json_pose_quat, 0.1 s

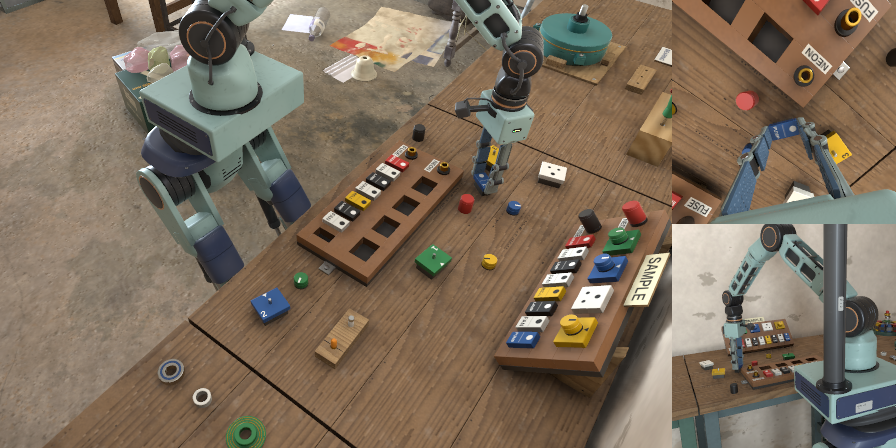R 525 242 41, 0 0 -100, -81 58 0, 45. Base. Camera 770 -602 777, -41 54 -74, 79 61 2
{"arm": {"position": [0.525, 0.242, 0.041], "rotation": [0.001, -0.458, 0.889, 0.001], "gripper": 0.045}, "base": [0.000, 0.000, 0.000]}

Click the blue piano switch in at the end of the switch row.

{"arm": {"position": [0.522, 0.236, 0.054], "rotation": [0.001, -0.435, 0.901, 0.001], "gripper": 0.034}}
